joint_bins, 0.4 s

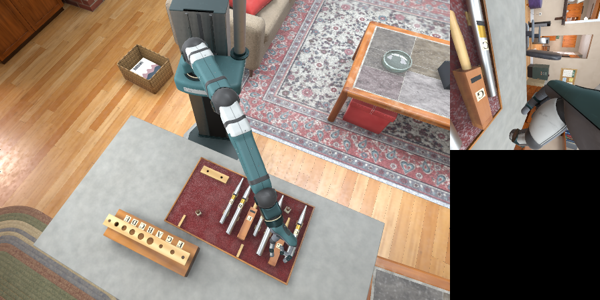R joints -32 74 42 7 -61, 792 434 108, 71 -17 -68, 24 97 0, 19, tips 15 23 124, 15 71 125, 6 43 74. Torso joints 700. Base. Camera 909 312 1154, -44 -12 -89, -16 99 -5

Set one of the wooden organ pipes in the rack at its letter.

130 144 118 122 128 52 128 128 128 128 128 128 128 128 128 128 128 128 128
